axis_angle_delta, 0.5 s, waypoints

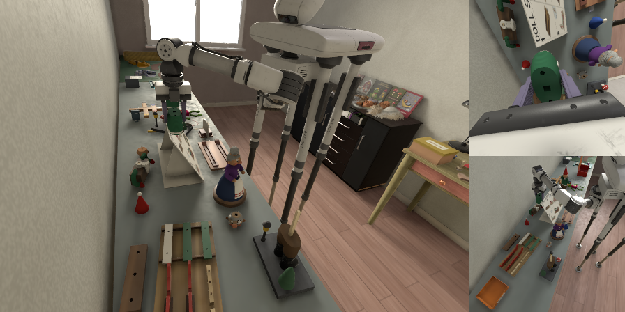R 708 -17 360, -1 0 -100, -93 36 0, 50. Base. Camera 1041 678 716, -56 -62 -55, -78 62 9

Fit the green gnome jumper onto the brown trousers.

position: 0.0 0.0 0.0; gripper: 4.5
base: 4.0 7.4 -0.1
